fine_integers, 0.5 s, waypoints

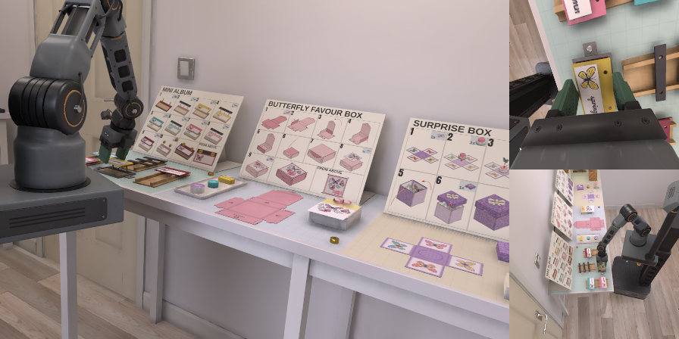R 331 318 53, -11 36 -93, 96 30 0, 57. Camera -195 -920 356, 66 71 -23, 74 -66 9
33079,31823,5323,-16695,-22682,-3288,5669

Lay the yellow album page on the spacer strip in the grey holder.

33053,31822,3379,-16694,-22685,-3285,4694
